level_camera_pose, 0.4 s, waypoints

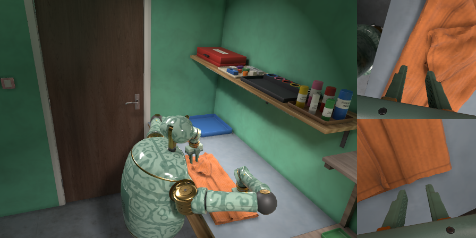R 399 1010 1127, 17 98 5, 96 -18 20, 32. L 151 990 1509, 7 100 4, 87 -8 49, 32. Base. Camera 1107, 2 42 91, 100 -5 0
R600752532517598505596482520032 L538747627507600504587492549032 B500500500

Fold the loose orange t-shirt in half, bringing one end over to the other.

R604751533513599502599487504032 L542744614505600503577494563032
